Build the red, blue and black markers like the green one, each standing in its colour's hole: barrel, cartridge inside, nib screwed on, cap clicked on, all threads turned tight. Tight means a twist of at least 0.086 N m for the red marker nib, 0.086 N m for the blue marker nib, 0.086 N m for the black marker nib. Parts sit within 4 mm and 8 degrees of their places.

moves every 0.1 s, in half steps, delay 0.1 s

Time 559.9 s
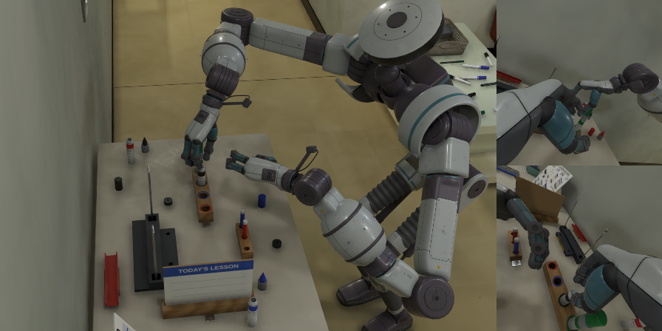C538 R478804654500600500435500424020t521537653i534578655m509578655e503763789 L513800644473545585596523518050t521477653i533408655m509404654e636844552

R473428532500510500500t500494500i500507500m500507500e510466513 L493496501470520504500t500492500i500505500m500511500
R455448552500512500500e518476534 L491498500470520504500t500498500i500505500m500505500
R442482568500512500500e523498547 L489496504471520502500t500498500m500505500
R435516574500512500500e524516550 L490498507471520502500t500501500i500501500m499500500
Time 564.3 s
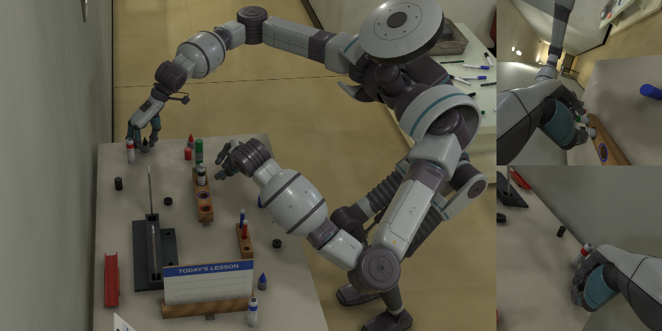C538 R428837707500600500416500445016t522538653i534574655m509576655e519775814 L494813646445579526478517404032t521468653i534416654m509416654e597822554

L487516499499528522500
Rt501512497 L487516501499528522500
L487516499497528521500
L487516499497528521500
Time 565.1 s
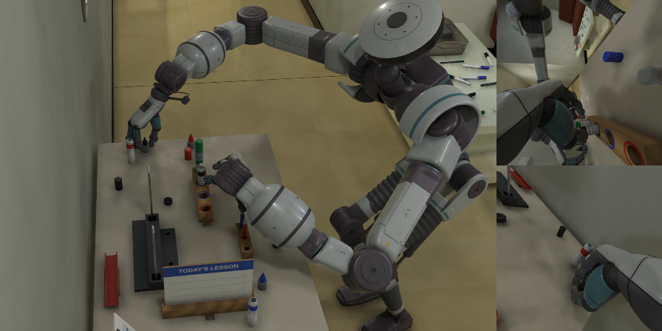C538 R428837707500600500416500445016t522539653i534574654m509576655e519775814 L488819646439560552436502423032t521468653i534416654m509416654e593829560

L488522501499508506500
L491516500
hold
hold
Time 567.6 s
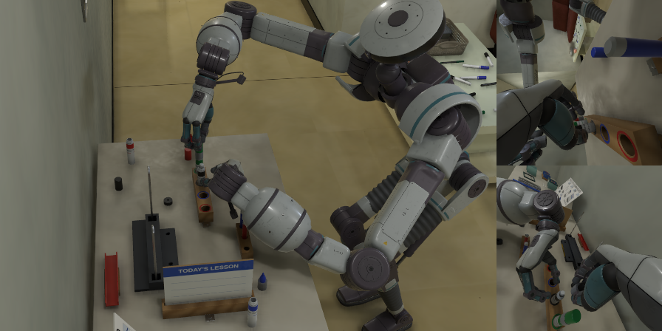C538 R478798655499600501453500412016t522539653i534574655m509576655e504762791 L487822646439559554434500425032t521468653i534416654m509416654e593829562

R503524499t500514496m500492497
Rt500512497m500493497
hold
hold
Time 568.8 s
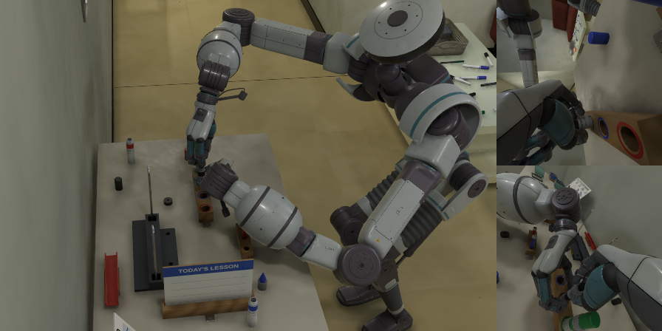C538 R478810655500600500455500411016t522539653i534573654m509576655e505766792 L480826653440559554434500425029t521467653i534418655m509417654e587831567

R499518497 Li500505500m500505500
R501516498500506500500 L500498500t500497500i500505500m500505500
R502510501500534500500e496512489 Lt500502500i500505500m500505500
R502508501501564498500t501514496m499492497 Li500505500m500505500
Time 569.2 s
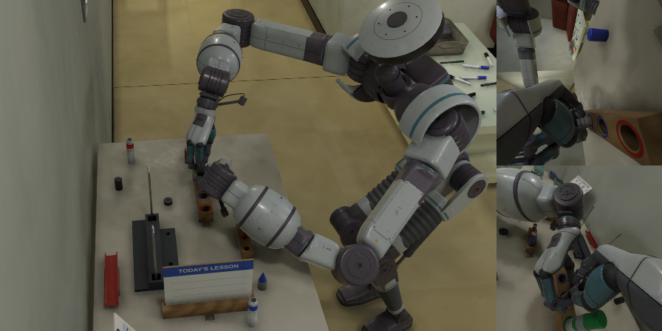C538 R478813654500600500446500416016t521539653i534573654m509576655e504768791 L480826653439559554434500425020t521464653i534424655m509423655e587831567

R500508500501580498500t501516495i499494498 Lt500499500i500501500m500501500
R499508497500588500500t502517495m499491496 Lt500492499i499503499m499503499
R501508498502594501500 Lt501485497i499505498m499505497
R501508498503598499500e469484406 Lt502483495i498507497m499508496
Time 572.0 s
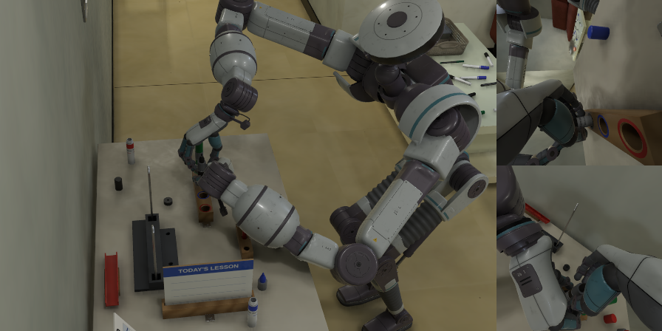C538 R478813654500600502407501464034t522530653i533585654m508586654e503744781 L480826654439559554434500425021t521463654i533421654m509422655e587831568

R499498502496418498500t500504500i500497500m501497500e526496561 Lt500499500i500501500m500501500
R497498501496426498500t500505500i500496500m501496500 Lt501492498i500501499m499502498
R497498501496432500500i500496500m500496500e512510532 Lt501485495i499503498m499503497
R497498501496454500500t500504500i500495500m500495500 Lt502482495i499506498m499506497
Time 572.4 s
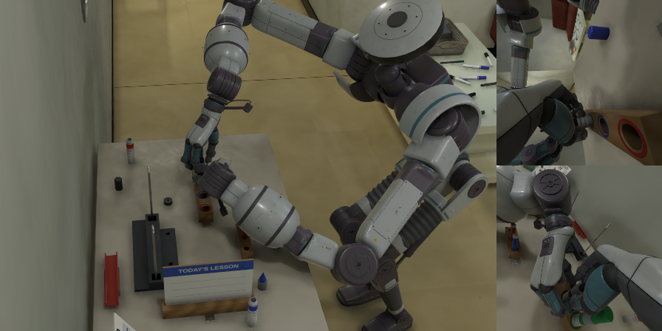C538 R478813654500600501443501418028t522534653i533582654m509583654e507744790 L480826654439559554434500425019t521462654i534422655m509424655e587831568

R496496500498482499500t499498500i500495500m500495500 Lt501485495i499507498
Ri500495500m500495500 Lm500507498
Ri500495500m500495500 Lt501485496
Ri500495500m500495500
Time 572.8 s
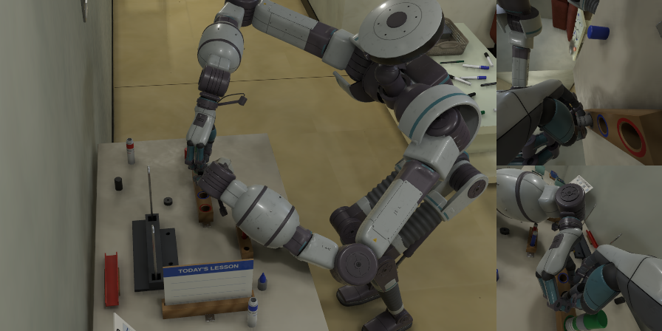C538 R478813654500600500455500411023t521532653i533576655m509576654e507745791 L480826653439559554434500425017t521460653i534422654m509424654e587831568

Ri500495500m500495500
R500500500500506500500i500495500m500495500
R500502500500532500500t500501500i501500500m500495500e496508498
R500502500500558500500t500503500i500499500m500499500
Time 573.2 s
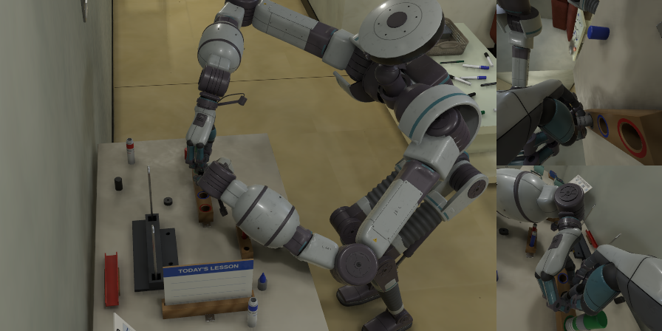C538 R478812654500600500451500413020t521531653i534572655m509571655e507746790 L480826654439559554434500425017t521460653i534422654m509424655e587831568

R502502501500572500500t501509499i499497499m500499499
R502502501500580500500t502515497i499493498m499496497e486476452
R500502500502586501500t502517496i499491497m499493497
R500502500502592501500m499493497e478468416
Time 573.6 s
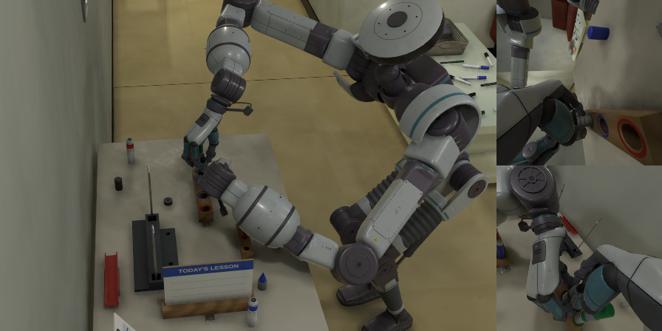C538 R478813655501600500409501459017t521534653i534572655m509571654e504742782 L480826654439559554434500425017t521460653i534422654m509424655e587831568

R498502499502596501500t502516496i498490497m500492497
R500502500502598501500
R500502500503598499500t502511498i498494498m500495498e482482387
R500502500504598500500t501503499i500498499m499498499
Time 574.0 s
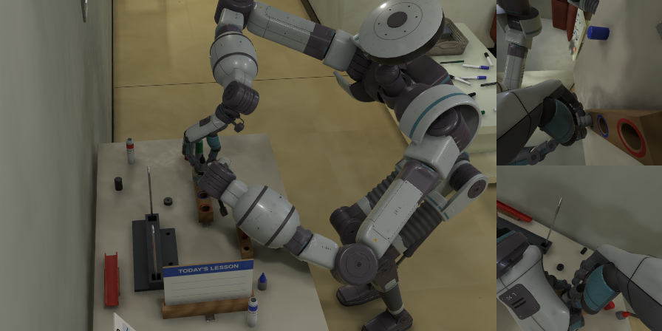C538 R478813655501600498402501521016t520534653i534571655m509571654e499738762 L480826653439559554434500425017t521460653i534422654m509425654e587831568

R503502499504588500500t500500499i500501500m499500500e497466396
R503502499504554500500t500500499m500501500
R503500499503510499500t500499500i500502500m500501500e505480478
R502502501502458501500m500502500
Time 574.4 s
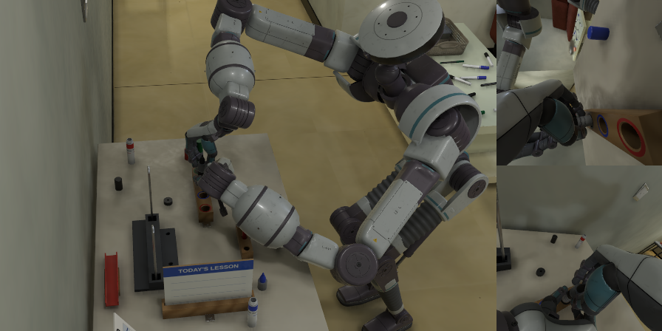C538 R478813655500600500425500566019t520532653i534572655m509572654e499733749 L480826653439559554434500425017t521461653i534422654m509425654e587831568

R502500501500420500500t501497501i500504500m500504500
R502500501500406500500t501494501i500510500m500511500e507522599
R502498501499402502500t501495500i499512499m500515499
R501500503497402501500t501498500i499508500m500510500
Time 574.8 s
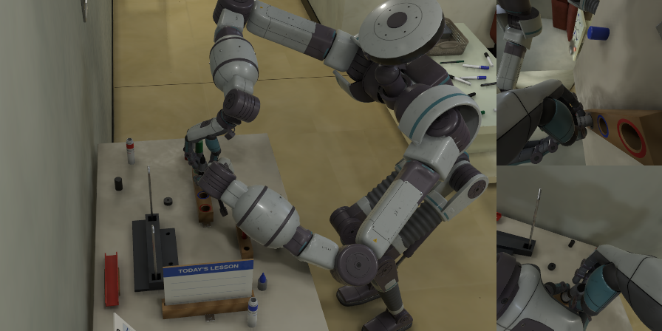C538 R478813654500600501401500514030t521528654i534579655m509579654e501736766 L480826654439559554434500425017t521461653i534422654m509425655e587831568

R501500503498402499500t500501500m500503500e523530608
R501498503498408499500t500503500
R499498502496414500500t500504500i500498500m501500500e524524580
R497500501496420498500t500507500i500495500m501497501e522510560
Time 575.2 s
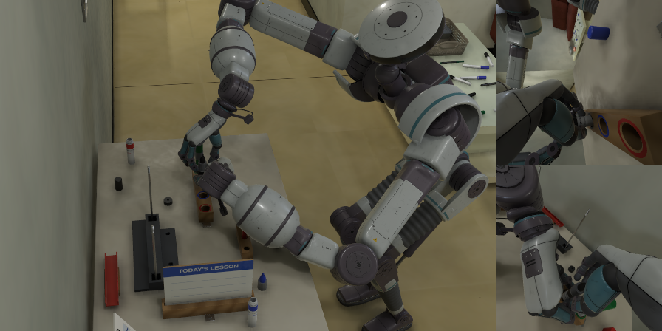C538 R479813655500600502415501447036t521529653i534585655m509585654e505741785 L480826654439559554434500425017t521460653i534422654m509425655e587831568

R497498501496428498500i500494500m500496501
R498498499496436498500t500505500i500494500m500495500
R497500501498458499500t500505500i500494500m500494500e504514517
R497498501498484499500t500505500i500494500m500494500
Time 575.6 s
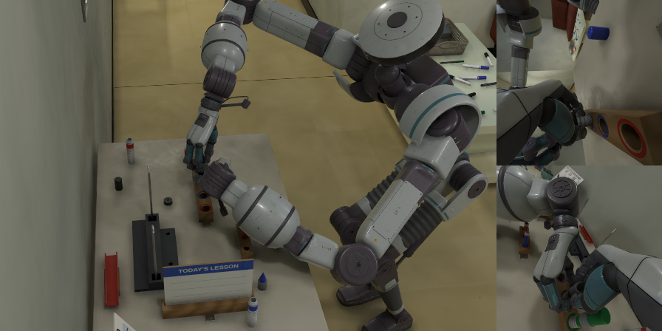C538 R478813655499600501452501412024t521535653i534578655m509581655e507744791 L480826653439559554434500425017t521460653i534422654m509425655e587831568

Rt500500499i500494500m500494500
Rt500499499i500499499m500494499
R500500500500504500500m500494499
R500502500500526500500t500501500i500498499m500499500e495520498
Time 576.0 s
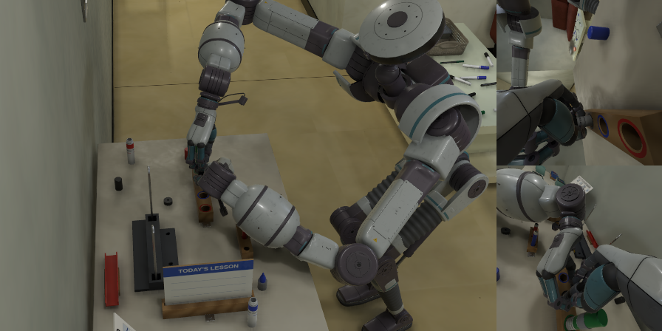C538 R478813655500600500455500411020t521534653i534575655m509574655e507744791 L480826654439559554434500425017t521460653i534422654m509425655e587831568

R500500500500552500500t501507499i499494499m500499499e490524489
R500502500501568498500t501513498i499492499m499496498
R500500500500580500500t502517496i498491498m499493497
R500502500500586500500
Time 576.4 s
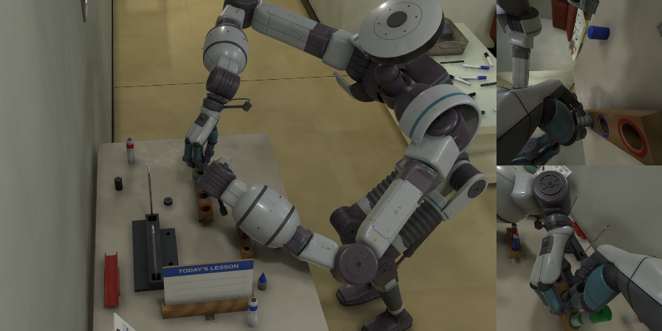C538 R478813655501600500424501435017t521536653i534573655m509574654e505745786 L480826654439559554434500425017t521460653i534422654m509425655e587831568

R501500498502592501500t502516496i498489497m500493498e476472415
R498500499502596501500
R498502499502598501500e478470390
R500502500503600499500t502513496i499492497m500495497
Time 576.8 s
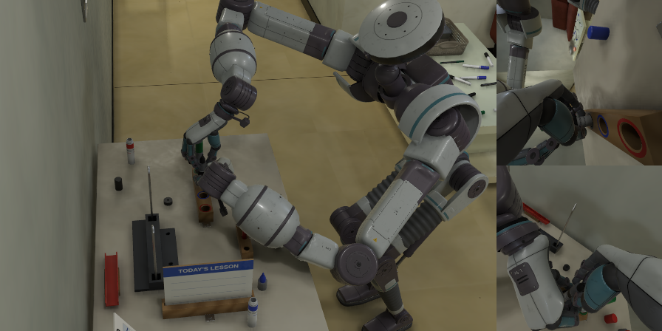C538 R478813655501600498400501499016t520536653i534573655m509573655e500741769 L480826653439559554434500425017t521460653i534422654m509425655e587831568

R501502498504600500500t501505499i499497499m500498499e483486390
R501502498504594500500t501500500i500501500m500501500e490482398
R501500498504562500500t501500500
R502500501504520500500t501500500i500502500m500501500
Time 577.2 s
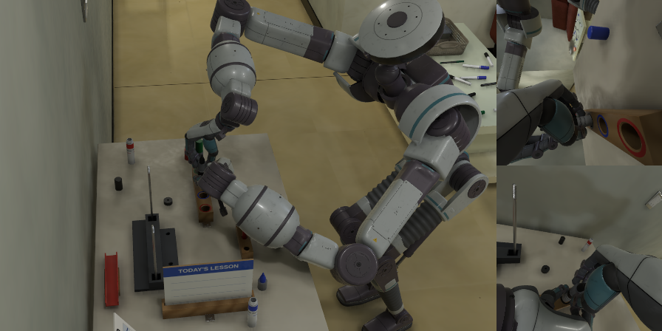C538 R478813655500600499422501563018t520535653i534573655m509574655e498738750 L480826653439559554434500425017t521461653i534422654m509425654e587831568

R501502503502468501500t501500500m500501500
R501502503502426501500t501498500i499503500m500503500
R501500503500406500500t500494500i499508500m500509500e514500593
R502498501500402500500t500492499i500511499m500512499
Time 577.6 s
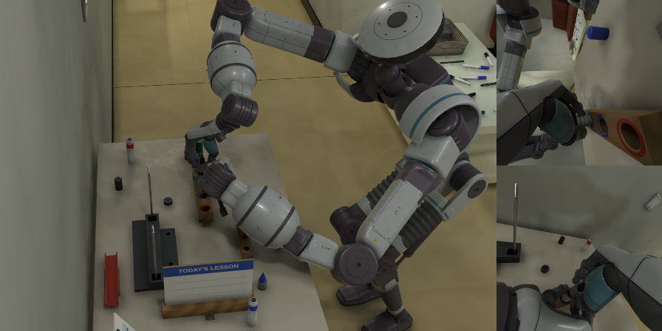C538 R478813655500600501404500527025t521532654i533577655m509578655e499738761 L480826654439559554434500425017t521460653i534422654m509425655e587831568

R502498501497400501500t500495500i500508500m500508500
R502500501497402501500t501499500i500504500m500503500e524524609
R500498504498406499500t501503500
R499496502498412499500i500498500
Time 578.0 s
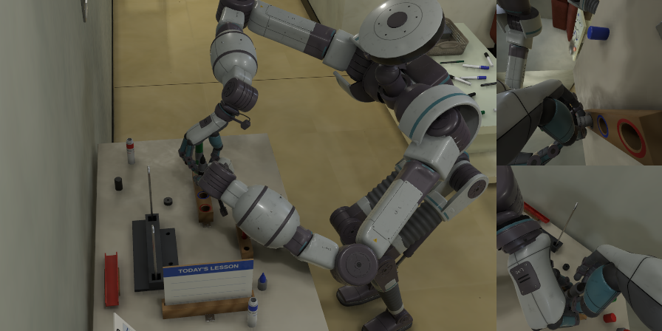C538 R478813655500600502407500464037t521528653i534585655m509585654e504742781 L480826654439559554434500425017t521460653i534422654m509425655e587831568

R499498502496418498500t500506500i500494499m500496500e523512562
R499500502496426498500t500505500i500493499m500495500
R498498499496432500500i500494500m500495500e512514533
R498500499496454498500t500504500i500496500m500495500
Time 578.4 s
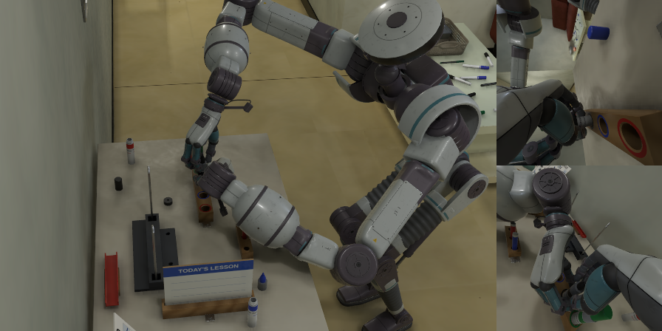C538 R478813655499600502442501418026t521534653i534579654m509581654e507744791 L480826654439559554434500425017t521460653i534422654m509425655e587831568

R497500501496480498500t500504500i500496500m500495500
R500500500t500504500i500494500m500495500
Rt500499500i500499500m500495500
Rt500499500m500495500
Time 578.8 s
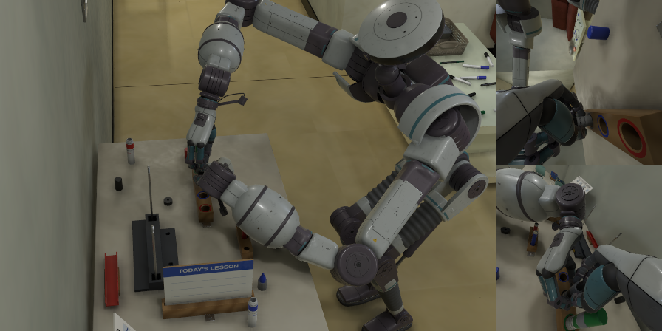C538 R478813655500600500455500411019t521536654i534576655m509575655e507746792 L480826654439559554434500425017t521460653i534422654m509425655e587831568

R500500500501520498500i500501499m500498500e497504497
R500500500501550498500t500507499i499495499m500499499
R503502499502566501500t501513497i499492498m500497498
R503502499502576501500t502517496i499490498m499494497
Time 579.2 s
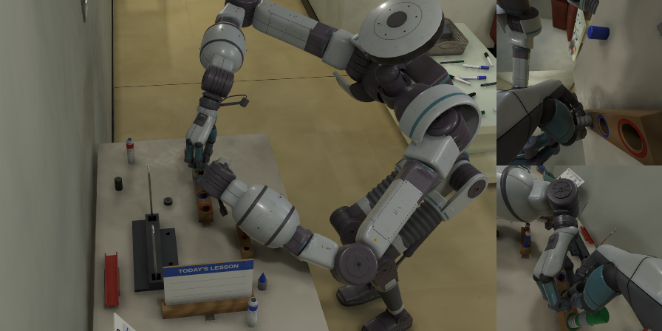C538 R478813655501600500435500424018t521536653i534575655m509574655e506745789 L480826654439559554434500425017t521460653i534422654m509424655e587831568

R500500500500582500500t502516496m499493497e484472443 Lt503486496i498508498m500507497
R498502499500588500500
R498502499502594501500t503515496i498491497
R501502498504598502500e476472391
